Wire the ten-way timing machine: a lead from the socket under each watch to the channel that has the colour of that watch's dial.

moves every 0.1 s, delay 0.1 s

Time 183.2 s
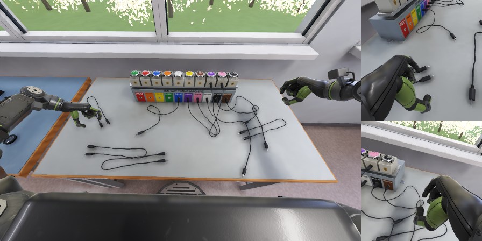C555 R607591343460590516519491598013t517527606i517567608m506543574r490540566l479539560e636551236 L389629337525591466423498437039t515490616i515416617m506457574r490460566l478460559e376568271 E501556

L501504497
L501503497
L501503498
L501504498
L501504499
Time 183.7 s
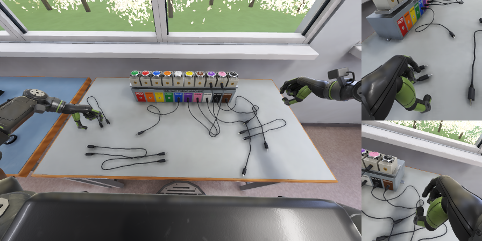C555 R607591343460590516519491598013t517527606i517567608m506543574r490540566l479539560e636551236 L390632336525591466422498437039t515490616i515416617m506457574r490460566l478460559e376569270 E501556

L500504499
L500504499
L500505499
L500504499
L500504499
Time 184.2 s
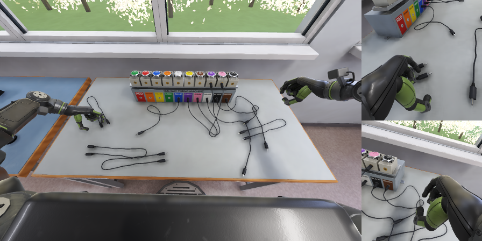C555 R607591343460590516519491598013t517527606i517567608m506543574r490540566l479539560e636551236 L390635336526591466423498437039t515490616i515416617m506457574r490460566l478460559e377570271 E501556

L500504500
L500504500
L500504499
L500503499
L500499499t500497496i500505493
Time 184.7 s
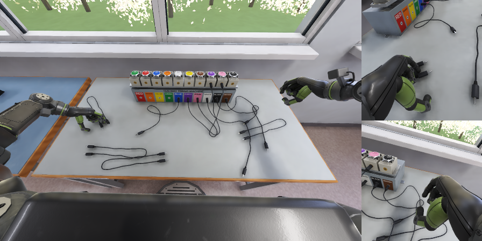C555 R607591343460590516519491598013t517527606i517567608m506543574r490540566l479539560e636551236 L390637336526591466423498437039t515490616i515416617m506457574r490460566l478460559e377571272 E501556

L500499500t501488491i501512491
L500499500
Lt501491494i501510497
Lt501495498i501512500
Lt501491499i501512500
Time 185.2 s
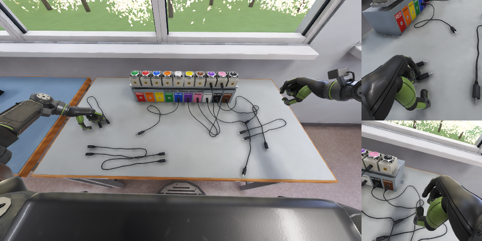C555 R607591343460590516519491598013t517527606i517567608m506543574r490540566l479539560e636551236 L390637336526591466423498437021t516479607i517428608m506457574r490460566l478460559e378571272 E501556

Lt501492500i501508500
L501501499t501492500i501506499
L501503499t501494500
L501503499t500497500i500502499
L501502499t500500498i501507497m500499499r500500499l501500499
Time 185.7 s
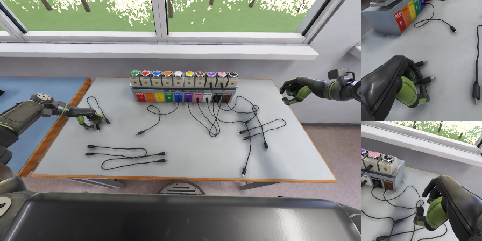C555 R607591343460590516519491598013t517527606i517567608m506543574r490540566l479539560e636551236 L390638336525591466423498437004t517468607i518440608m506457574r490460566l478460559e378572272 E501556

L501501499t500504500i500501500m500499500r500500501l501501500
L501500500t500500499i500501500r499500500
L502500500t501491497i501506497m500500499r500499498l500500499
L502500501t502484493i503512493m500500497r500500497l500500497
L502500501t502484492i503514491r500500497
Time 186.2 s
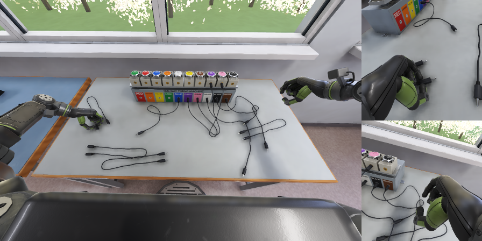C555 R607591343460590516519491598013t517527606i517567608m506543574r490540566l479539560e636551236 L391639336526591466423498437002t517467605i519443607m506456573r490460565l479461559e378572272 E501556

L502500501t501485492i503514492m500500497r500500497l501499497
L502500501t500487493i502511494m500500497r500500497
L502500501m500500497r500500497l501499498
L502500500t501484491i503514492m500500497r500500497l500500498
Lt501484490i503515491m500500497l500500498
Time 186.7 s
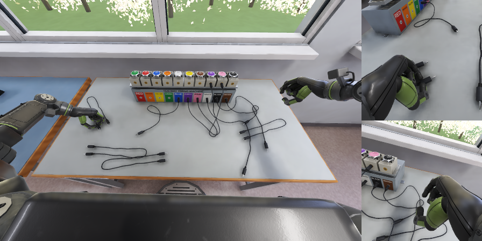C555 R607591343460590516519491598013t517527606i517567608m506543574r490540566l479539560e636551237 L391639337526591466423498437001t518466606i519443607m506456568r490460561l479460555e379573273 E501556

Lt501483490m500500497r500499497l500500498
Lm500500497l500499498
hold
Lm500499498r500499499
Lt501485491i502513492l500499499
L500499499t500494497i501506497m500499500
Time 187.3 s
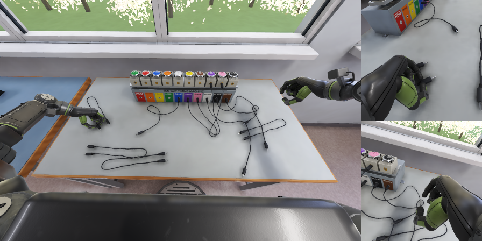C555 R607591343460590516519491598013t517527606i517567608m506543574r490540566l479539560e636551236 L392639337526591466423498437001t518466607i519443607m506456564r490459557l478459552e379573273 E501556

L500498499t500501500i500499500m500501501r500501500l500501500
Lt500503500i499497500l500501501
L500498499t500506502i499495500
L500498499t500508500i499491500m500501504r500501502l501501502
Lt499504500i499493500m500500506r500499505l501501505
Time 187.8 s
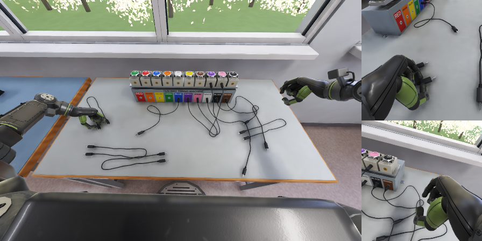C555 R607591343460590516519491598013t517527606i517567608m506543574r490540566l479539560e636551236 L392639337525591466423498437005t518469607i519441607m506456564r490460557l478459552e379573273 E501556

L500497499m500500506r500500505
L500495499m500500506r500501504
L500492499r500501503l500500502
L500489499m500500503l500500502
L500485499r500500502
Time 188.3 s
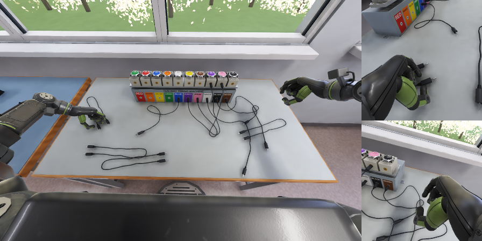C555 R607591343460590516519491598013t517527606i517567608m506543574r490540566l479539560e636551236 L392637337526591466423498437012t517473607i518434607m506457572r491461563l479460557e378572272 E501556

L500483499l500500502
L500484499r499500502
L500486499t500503499i499496500m500500501
L500489499t498513503i497485504r500499501
L500493499t497516508i498484508
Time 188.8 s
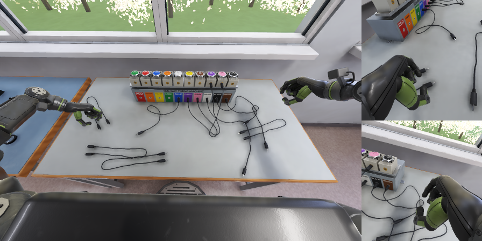C555 R607591343460590516519491598013t517527606i517567608m506543574r490540566l479539560e636551236 L392630337525591466423498437013t517473607i518433607m506457574r490461566l478460559e376569270 E501556

L500496499t497514508i498487508
Li500494505
Lt500504502i500498502
hold
hold
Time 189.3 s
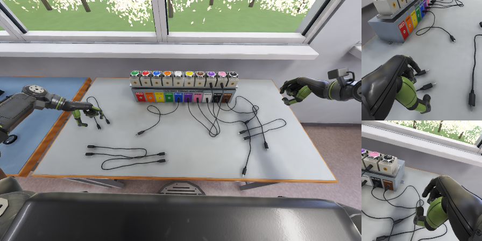C555 R607591343460590516519491598013t517527606i517567608m506543574r490540566l479539560e636551236 L391628337525591466423498437039t514490615i515416617m506457574r490460566l478460559e376568270 E501556

hold
L501499499
L502499499
hold
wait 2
L499498500501499501500t501493493i501509491
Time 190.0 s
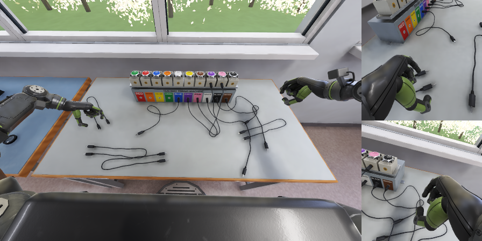C555 R607591343460590516519491598013t517527606i517567608m506543574r490540566l479539560e636551236 L392628337525591466422498437040t515491615i515416617m506457574r490460566l479460559e376568270 E501556

L498496501503499503500t502487491i502512491
L496496502506499505500i501510492
L495497503508498506500t501491496i501508498
L495502503508498507500t500497499
L496507502507498506500i501505500
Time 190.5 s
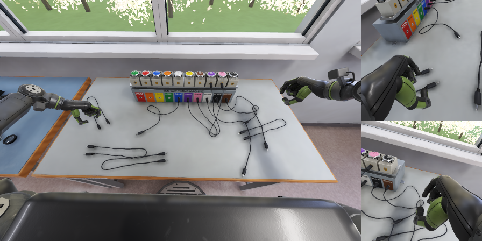C555 R607591343460590516519491598013t517527606i517567608m506543574r490540566l479539560e636551236 L390627339519595475424498435019t517478606i517430608m506457574r490460566l479460559e374566266 E501556

L497509501504499504500
L499508501t501497500i500502500
L500505500501500500500
Lt501496500
Lt500497499i501504499m500500499r500500499
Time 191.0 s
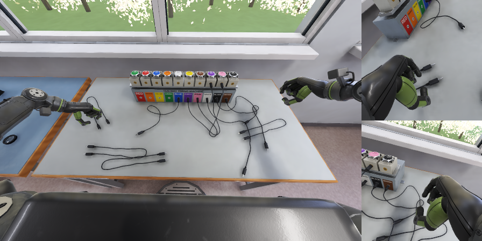C555 R607591343460590516519491598013t517527606i517567608m506543574r490540566l479539560e636551236 L389632340515597481425498434015t517475607i517433608m506457574r490460566l479460559e373566264 E501556

Lt500498500i500500499m500499500r499500500
Lt500496498i501505498m500500499r500500499l500500499
L501500499t500501500i499498500m500500501r500500501l500501500
L501501498t500501500
L502502497
L503502496500501500500i500499501
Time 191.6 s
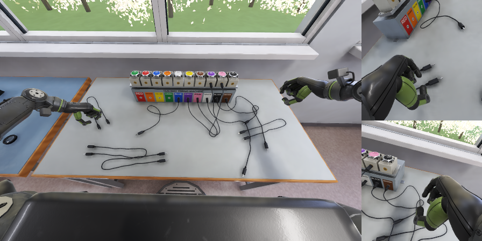C555 R607591343460590516519491598013t517527606i517567608m506543574r490540566l479539560e636551236 L389632340515597481425498434011t517472606i518435607m506457574r490460566l478461559e373566264 E501556

L503502495
L503502495
L503502496500501500500
L503501496
L502502496500501500500
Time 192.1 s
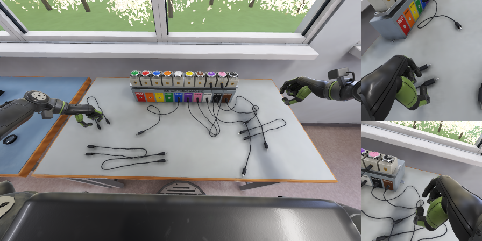C555 R607591343460590516519491598013t517527606i517567608m506543574r490540566l479539560e636551236 L391633338515597480424498435013t517473606i518433608m506457575r490460566l478461559e373566263 E501556

L502502495
L503502495500501500500
L503502495
L502502497
L501503498
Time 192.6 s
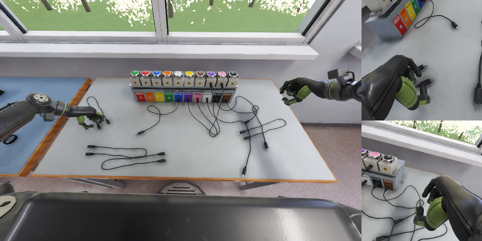C555 R607591343460590516519491598013t517527606i517567608m506543574r490540566l479539560e636551236 L392635336514597480423498436013t517473606i518433608m506457575r490460566l478461559e372566262 E501556

L501504498501501500500
L501504498
L500504499
L500504499
L500504499
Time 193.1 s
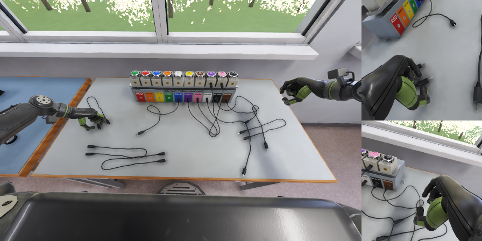C555 R607591343460590516519491598013t517527606i517567608m506543574r490540566l479539560e636551236 L392638336514597481423499437013t517473606i518433608m506457575r490460566l478461559e372567262 E501556

L500504499
L500505499
L500504499
L500503499
L500499499
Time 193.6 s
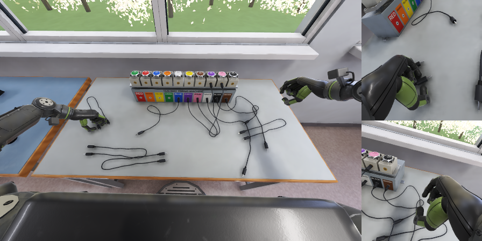C555 R607591343460590516519491598013t517527606i517567608m506543574r490540566l479539560e636551236 L392640336514597481423499436012t517473606i518434607m506457575r490460566l478461559e373568262 E501556

hold
hold
hold
hold
hold
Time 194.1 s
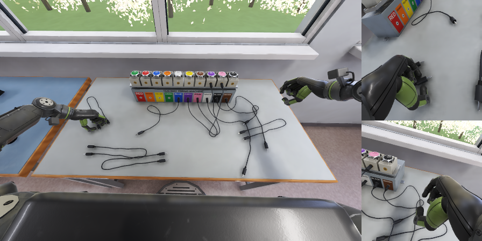C555 R607591343460590516519491598013t517527606i517567608m506543574r490540566l479539560e636551236 L392640336514597481423499437012t517473606i518434608m506457575r490460566l478461559e373568262 E501556

L500501499t500495500i500505500
L500502499
hold
L499502498i500505500
Lt500499500
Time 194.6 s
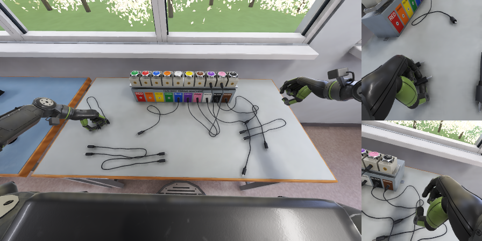C555 R607591343460590516519491598013t517527606i517567608m506543574r490540566l479539560e635551237 L392640336514597481423499436006t517468606i518438607m506457575r490460566l478461559e373568263 E501556

L499502498499500501500t500498500i500504500
Lt500497501i500504501
Li500502501
Lt500498499i500502499m500500499r500500499
Lt501492495i502508495m500500497r500500497l501499498
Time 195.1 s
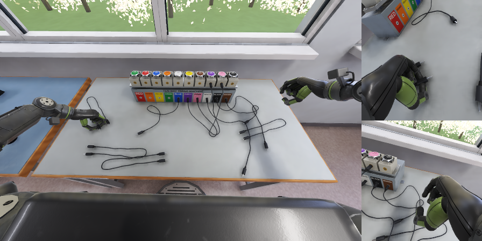C555 R607591343460590516519491598013t517527606i517567608m506543574r490540566l479539560e635551237 L392640336514597481423498436002t517466607i518441608m506457575r490460566l478461559e373568263 E501556

Lt502486491i503513491
Lt502486492i503514492m500500497r500500497l501499497
Lt502485493i503514493m500500497r500500497
Lt502486493i503514493m500500497l500500498
Lm500500497r500500497l500500498
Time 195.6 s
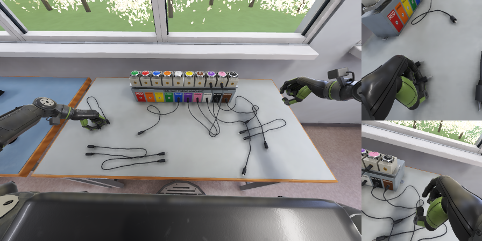C555 R607591343460590516519491598013t517527606i517567608m506543574r490540566l479539560e635551237 L392640336513597480423498436000t518464605i519443606m506457570r490460562l479460556e373568263 E501556

Lm500500497r500500497l500500498
L500500499
L500494499m500500497r500499497l500499498
L501487499
L503478500500497500500t501490495i502511495m500500497l500499498
